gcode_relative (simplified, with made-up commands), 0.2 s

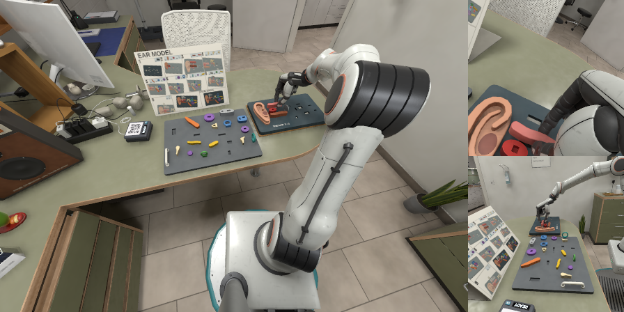R 713 -78 74, -2 20 -98, 98 19 2, 1, tips 22 51 176, 23 83 177, 10 64 90, -15 61 79, -31 60 72. Camera 13 156 602, 56 0 -83, 0 -100 0

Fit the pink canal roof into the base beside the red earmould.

G91 G1 X-0.3 Y0.2 Z-4.2 A0.0 B0.0 C0.0 S0.0
